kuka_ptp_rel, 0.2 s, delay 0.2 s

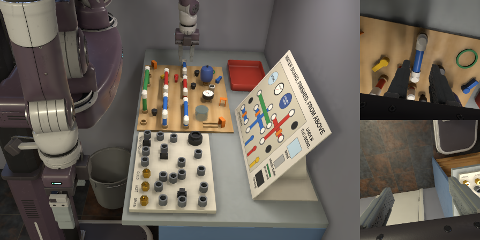R joints 80 3 34 137 -1 6 -80, 94 -380 247, 0 0 -100, 0 100 0, 94. L joints 46 65 8 89 0 18 -136, 356 490 82, 0 0 -100, 100 -1 0, 34. Torso joints 928. Base. Camera 278 -832 828, 4 77 -63, 100 -2 4

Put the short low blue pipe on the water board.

L: PTP_REL {A1 0.02, A2 2.35, A3 0.26, A4 -1.87, A5 -0.01, A6 -0.73, A7 -0.01}
